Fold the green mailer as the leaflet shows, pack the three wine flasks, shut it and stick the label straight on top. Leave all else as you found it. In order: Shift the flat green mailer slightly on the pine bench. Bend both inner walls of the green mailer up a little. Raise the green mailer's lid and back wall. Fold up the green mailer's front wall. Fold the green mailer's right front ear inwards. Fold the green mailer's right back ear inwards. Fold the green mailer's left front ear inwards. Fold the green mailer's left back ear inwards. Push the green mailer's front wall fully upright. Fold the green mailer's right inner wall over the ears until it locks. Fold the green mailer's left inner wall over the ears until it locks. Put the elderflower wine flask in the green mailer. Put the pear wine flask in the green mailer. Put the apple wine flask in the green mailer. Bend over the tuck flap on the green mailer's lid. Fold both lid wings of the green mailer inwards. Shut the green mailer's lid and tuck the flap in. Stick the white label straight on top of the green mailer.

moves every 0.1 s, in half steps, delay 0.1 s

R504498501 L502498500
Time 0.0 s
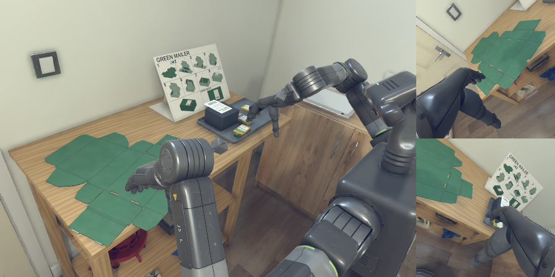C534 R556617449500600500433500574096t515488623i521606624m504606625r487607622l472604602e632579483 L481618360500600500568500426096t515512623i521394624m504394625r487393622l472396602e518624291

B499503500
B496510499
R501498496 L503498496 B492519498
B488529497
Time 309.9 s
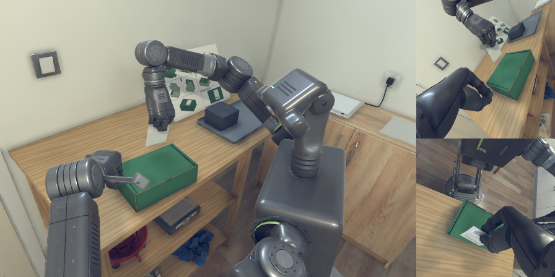C534 R472616434480594528554534423000t514537623i522546624m505547621r490543556l478541551e529583471 L453621375499595531505531405000t514461624i523453625m507450625r490459561l478460555e477609268

R500536488496490497500 L500504524500508500500
R508532491498496498500i496488494 L496514560502522500500
R511526492 L495522582504530499500
R516522486 L494524588504530499500
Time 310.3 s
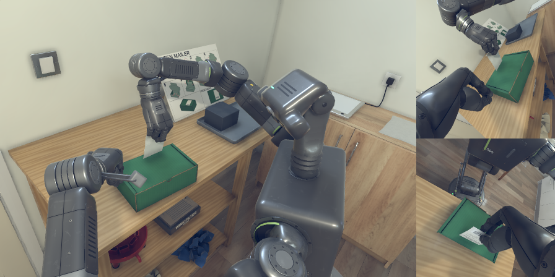C534 R471623430480595524562531428000t514537623i523546624m505547621r490543556l478541551e527586470 L453623381501595532498532405000t514461624i523453625m507450625r490459561l478460555e473609274

R519522485500500502500t505531484i497484492 L494522584504530501500
R519520481501500504500 L494522584504532501500e459514591
R519522483 L494522584504532501500e464514597
R519524485504500503500t504531484i496487493m500489493 L494522586504530501500e472518601
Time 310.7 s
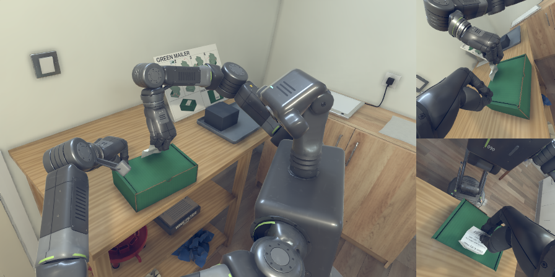C534 R474628426479595525562533429000t514538623i523547624m505548622r490543556l478541551e527588472 L451628400510594533476534409000t514461624i523453625m507450625r490459561l478460555e462612293

R516526486504500503500 L494522586504530499500e476522612
R516526486504500503500 L492522586504530499500e485520615
R514526488503500505500 L496518564504522501500
R514524488503500505500 L502504527
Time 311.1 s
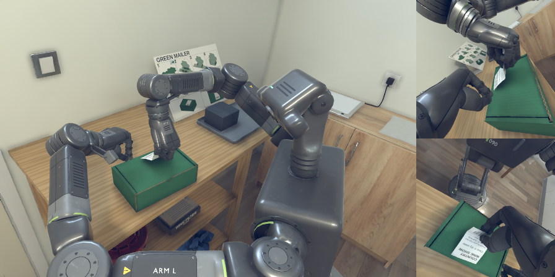C534 R477634423477593527562536430000t514538623i523546624m506548622r490543556l478541551e528589473 L449634418519593532456537418000t514461624i523453625m507450625r490459561l478460555e457617317

R514522488504500503500
R510520489503500505500 L503496496500500500500
R505514495 L500498498
R502506498502500502500
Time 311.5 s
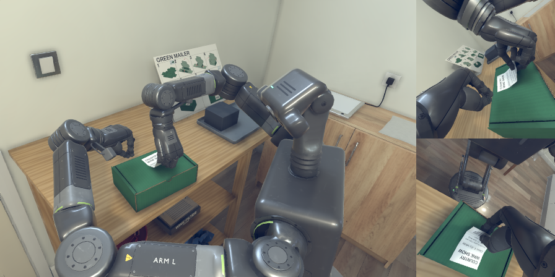C534 R479640421474592530560540431000t514538623i523546624m506548622r490543556l478541551e528591474 L449635422520593532452538421000t514461624i523453625m507450625r490459561l478460555e457617321

hold
R502496498500500500500
Rm499488492
hold
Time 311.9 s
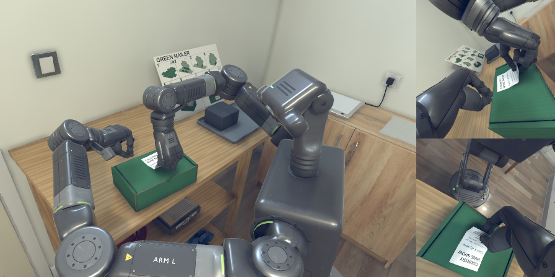C534 R479641421473591531560541431000t514538623i523546624m506548622r490543556l478541551e528591474 L449635422520593532452538421000t514461624i523453625m507450625r490459561l478460555e457617321

R502498500e502494498
R502500502 L504496503
hold
hold
